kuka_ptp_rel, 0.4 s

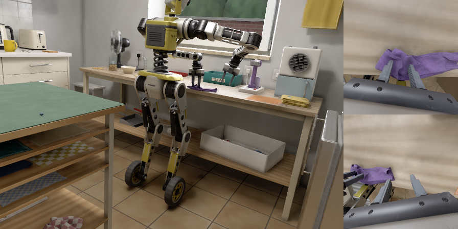R joints 57 77 -79 114 88 -65 18, 350 -298 861, 0 27 -96, 26 -93 -26, 49. L joints 58 4 -92 94 57 -85 84, 313 -79 807, 0 -7 -100, -13 -99 7, 41. Torso joints 438. Base. Camera -1410 -961 1121, 82 51 -28, 55 -83 8

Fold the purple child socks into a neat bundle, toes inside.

L: GRIP(28.9)
